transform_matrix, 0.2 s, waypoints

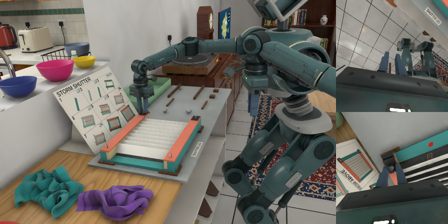R 608 -156 89, 1 0 -100, -82 58 0, 21. L 255 330 253, 0 0 -100, -8 -100 0, 18. Base. Camera 570 1146 616, -6 -92 -39, -100 8 -5
right matrix: -0.578 -0.816 0.007 0.608 -0.816 0.578 0.004 -0.156 -0.007 -0.004 -1.000 0.089; gripper: 0.021
left matrix: 0.997 -0.077 -0.003 0.255 -0.077 -0.997 -0.003 0.330 -0.002 0.003 -1.000 0.253; gripper: 0.018
base: 0.000 0.000 0.000

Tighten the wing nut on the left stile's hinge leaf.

right matrix: -0.588 -0.809 0.004 0.607 -0.809 0.588 0.003 -0.156 -0.005 -0.001 -1.000 0.090; gripper: 0.019
left matrix: 0.997 -0.077 -0.002 0.255 -0.077 -0.997 -0.003 0.330 -0.002 0.003 -1.000 0.253
base: 0.000 0.000 -0.001
